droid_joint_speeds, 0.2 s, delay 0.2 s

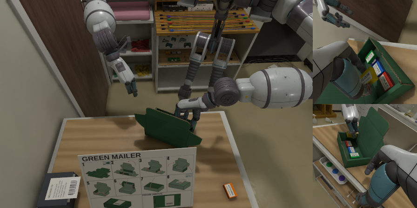R joints 83 75 -70 117 94 -51 -11, 590 -277 161, -11 9 -99, 65 76 0, 36, tips 21 19 153, 22 97 155, 9 55 93. L joints 104 46 -100 115 69 -35 -24, 656 17 116, 41 -1 -91, 4 100 0, 17, tips 22 -32 153, 23 -83 155, 9 -56 79. Torso joints 480. Base. Camera 1091 73 818, -56 -24 -79, -40 91 1

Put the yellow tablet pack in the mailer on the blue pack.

[-0.01, 0.00, 0.00, 0.00, 0.01, 0.01, -0.01, 0.70, 0.000, 0.000, 0.000, 0.000, 0.000, 0.000, 0.000, 0.000, 0.000, -0.21, -0.10, -0.03, -0.13, -0.28, 0.09, 0.11, 0.98, 0.000, 0.000, 0.000, 0.000, 0.000, 0.000, 0.000, 0.000, 0.000, 0.001, 0.000, 0.000, 0.00]
